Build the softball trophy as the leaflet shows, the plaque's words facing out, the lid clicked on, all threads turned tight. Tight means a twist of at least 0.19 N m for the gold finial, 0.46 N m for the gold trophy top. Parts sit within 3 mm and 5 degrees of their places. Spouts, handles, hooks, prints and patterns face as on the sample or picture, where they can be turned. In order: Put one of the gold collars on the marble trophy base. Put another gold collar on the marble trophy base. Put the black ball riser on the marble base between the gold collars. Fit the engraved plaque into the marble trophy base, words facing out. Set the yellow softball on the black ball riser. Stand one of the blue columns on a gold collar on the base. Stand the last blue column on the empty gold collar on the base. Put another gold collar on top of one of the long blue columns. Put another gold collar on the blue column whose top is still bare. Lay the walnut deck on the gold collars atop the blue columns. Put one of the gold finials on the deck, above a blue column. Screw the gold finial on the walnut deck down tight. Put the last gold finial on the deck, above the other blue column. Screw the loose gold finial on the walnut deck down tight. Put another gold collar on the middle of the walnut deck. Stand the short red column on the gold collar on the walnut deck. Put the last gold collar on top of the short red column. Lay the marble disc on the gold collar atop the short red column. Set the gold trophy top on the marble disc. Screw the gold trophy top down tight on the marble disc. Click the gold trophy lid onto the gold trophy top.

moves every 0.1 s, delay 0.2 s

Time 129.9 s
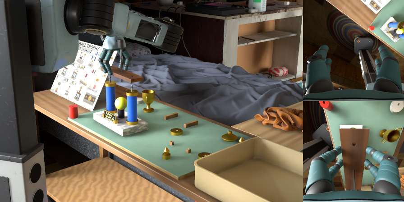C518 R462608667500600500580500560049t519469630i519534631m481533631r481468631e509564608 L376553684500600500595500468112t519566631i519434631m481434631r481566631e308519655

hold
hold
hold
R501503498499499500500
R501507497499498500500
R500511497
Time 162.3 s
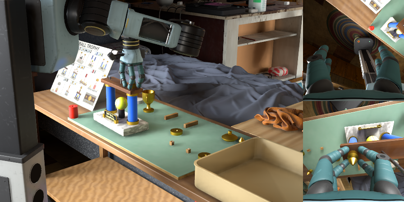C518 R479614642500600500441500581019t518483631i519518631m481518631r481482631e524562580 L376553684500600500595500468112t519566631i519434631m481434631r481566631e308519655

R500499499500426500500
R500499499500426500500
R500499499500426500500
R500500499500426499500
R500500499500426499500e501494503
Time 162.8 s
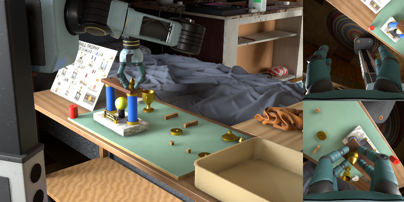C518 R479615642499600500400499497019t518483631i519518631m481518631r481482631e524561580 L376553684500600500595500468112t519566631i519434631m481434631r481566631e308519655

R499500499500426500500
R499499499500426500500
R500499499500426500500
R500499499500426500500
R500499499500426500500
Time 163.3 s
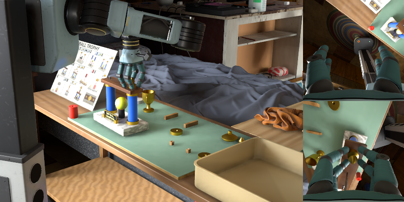C518 R479615642500600500446500416019t518483631i519518631m481518631r481482631e525559581 L376553684500600500595500468112t519566631i519434631m481434631r481566631e308519655

R500499499500426500500
R500500499500438500500
R500500499500458500500
hold
hold
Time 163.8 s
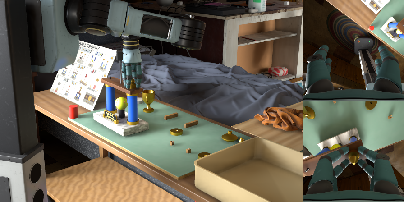C518 R479615642500600499534499406019t518483631i519518631m481518631r481482631e525558581 L376553684500600500595500468112t519566631i519434631m481434631r481566631e308519655

hold
hold
hold
Rt500506500i500495500m500496501r500506500
hold
Rt500506500i500494500m500496500r500506500
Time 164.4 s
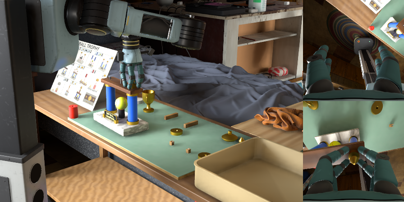C518 R479615642500600499545499411019t518483631i519518631m481518631r481482631e525558581 L376553684500600500595500468112t519566631i519434631m481434631r481566631e308519655

Rt500506500i500494500m500494500r500506500
Rt500506500i500495500m500494500r500506500
Rt500506500i500494500r500506500
Rt500500499i500499500m500494500r500506500
Rm500494499
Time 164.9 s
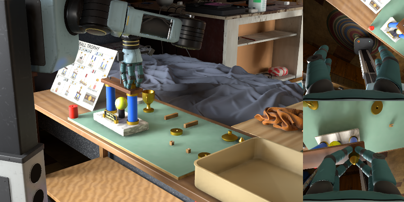C518 R479615642500600500545499411003t518491632i519511632m481511631r481491631e525558581 L376553684500600500595500468112t519566631i519434631m481434631r481566631e308519655

Rt500509496i500488495m500489495r500510495
Rt500520491i500473485m500476486r500524485
Rt500519491i500474485m500477485r500524484
Rt500517490i500473482m500475483r500526482
R499499499501512500500t500519488i500469478m500471479r500530478
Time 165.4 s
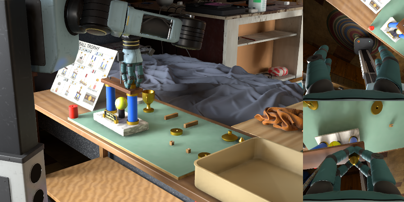C518 R480615642500600499545499411000t519497630i519507631m481506631r481495631e525558581 L376553684500600500595500468112t519566631i519434631m481434631r481566631e308519655

R499499499501532500500t500520487i500467476m500469478r500531476
R499499499500552500500e500500501
R498498499500565500500t499520487i500467475m500468475r500533474
R498498499500571500500t499522485i500464471m500464471r500536470
R498498499500573500500t499524482i500461466m500462466r500539465
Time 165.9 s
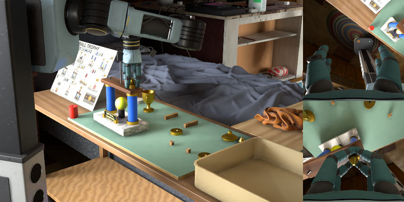C518 R480615642500600500514500401000t519499628i519506630m481506630r481496630e525558581 L376553684500600500595500468112t519566631i519434631m481434631r481566631e308519655

R498498499500574500500t499525481i500459463m500462465r500538463
R498498499500574500500
R498498499500574500500
R498498499500574500500r500539463
R498498500500574500500e499502501
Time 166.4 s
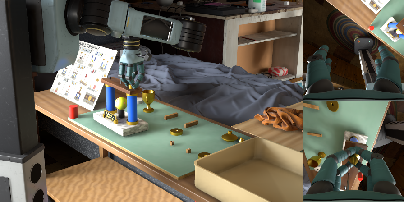C518 R480615642500600500428500431000t519500627i519507631m481505630r481497630e525559581 L376553684500600500595500468112t519566631i519434631m481434631r481566631e308519655

R498498500500574500500
R498498500500574500500t499524482i500458461
R498498500500574500500
R498498500500574500500
R498498500500574500500t499523483
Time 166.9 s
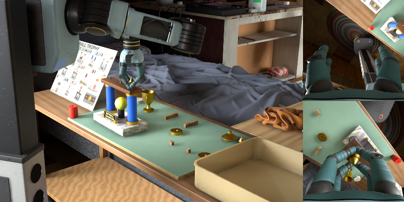C518 R480615642500600500402500520000t519501627i519507631m481504629r481497630e525560580 L376553684500600500595500468112t519566631i519434631m481434631r481566631e308519655

R499498500500574500500
R499499500500574500500
R499498501500575500500e499503501
R499498501500575500500
R499498500500575499500
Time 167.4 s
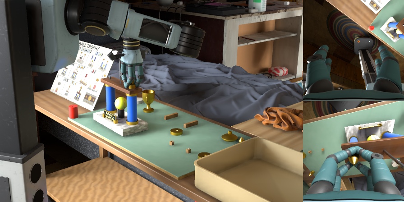C518 R480615642499600500461500592000t519501627i519508632m481504629r481497630e524563580 L376553684500600500595500468112t519566631i519434631m481434631r481566631e308519655

R499499500500574499500
R499499500500574499500
R499499500500574500500r500540462
R499499500500574500500m500463466
R499499500500574499500
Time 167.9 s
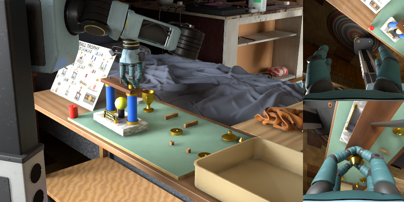C518 R479615642500600500553500584000t519501627i519508632m481503629r481497630e523564580 L376553684500600500595500468112t519566631i519434631m481434631r481566631e308519655

R500499500500574499500e498505501
R500499500500575499500
R500499499500575500500
R500499499500575500500
R500499499500563500500
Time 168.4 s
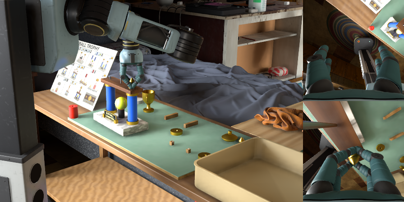C518 R479615642500600500600500504000t519501627i519508632m481503629r481496630e523567580 L376553684500600500595500468112t519566631i519434631m481434631r481566631e308519655

R500499499500542500500t499521486i500459464m500465470r500538466
Rt499518488i500462469m500468474r500535470
Rt499515491i500466475m500473480r500531476
Rt499517490i500464473m500472479r500533474
Rt499519487i500461468m500468474r500536469
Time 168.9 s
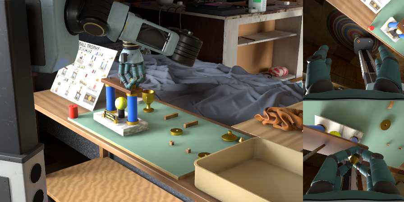C518 R479615643500600501582500443000t519501627i519508632m481503628r481496631e522569579 L376553684500600500595500468112t519566631i519434631m481434631r481566631e308519655

Rt499522485i500458463m500465469r500539464
Rt499522484i500457462m500465469r500539464
Rt499516489i500464471m500471477r500533473
Rt499499499i500484489m500491493r500512490
Rt499484504i500505498m500510502r500491499
Rt499482505i500510500m500515503r500487501
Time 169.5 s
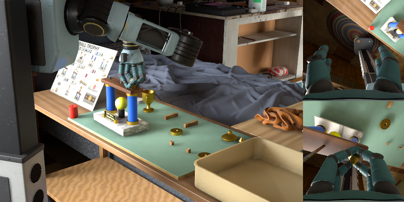C518 R479615642500600500581500442000t520501626i519508632m481503628r481495631e522569579 L376553684500600500595500468112t519566631i519434631m481434631r481566631e308519655

Rt499483504i500512501m500515503r500486502
R499498499i500510502m500512503r500489502
Rt500497501i500504501m500505501r500496501
R500499499500499500500m500501500r500499500
R500500499500483500500t500501500
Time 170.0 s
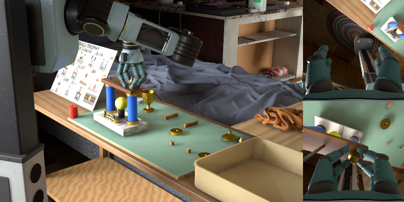C518 R479615642500600500581500442018t518482631i519517631m481517631r481483631e522569579 L376553684500600500595500468112t519566631i519434631m481434631r481566631e308519655

R500500499500462500500
R499500499500443499500e503492503
R500499499500432499500
R500499499500428500500
R500499499500427500500
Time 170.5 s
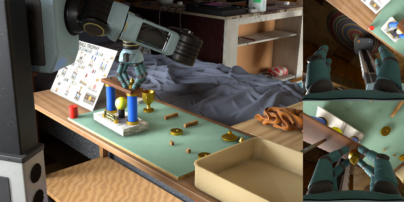C518 R479615642500600500594500467020t519482631i519518631m481518631r481482631e522568579 L376553684500600500595500468112t519566631i519434631m481434631r481566631e308519655

R500499499500426500500
R500499499500426500500
R500499499500426500500
R500500499500426500500
R500500499500426500500
